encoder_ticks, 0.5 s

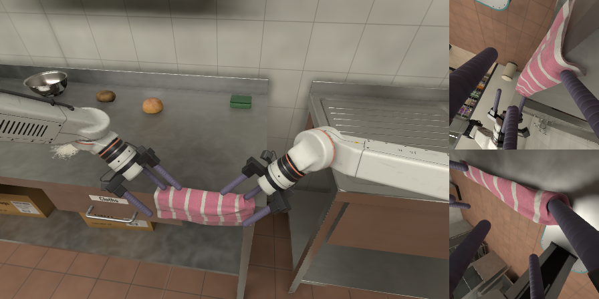R joints 100 44 78 113 107 58 -17, 506 24 917, -12 65 -76, 81 -38 -44, 93. L joints 152 42 5 112 15 -62 -51, 503 231 918, -11 -64 -76, 82 38 -44, 99. Torso joints 651. Camera 136 12 1418, 75 11 -65, 14 -99 0
3184,2554,2932,3333,3261,2708,1849,93,3774,2525,2103,3321,2213,1347,1467,99,651

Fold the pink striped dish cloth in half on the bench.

3167,2508,2942,3216,3299,2773,1762,93,3687,2499,2160,3214,2257,1282,1496,100,650
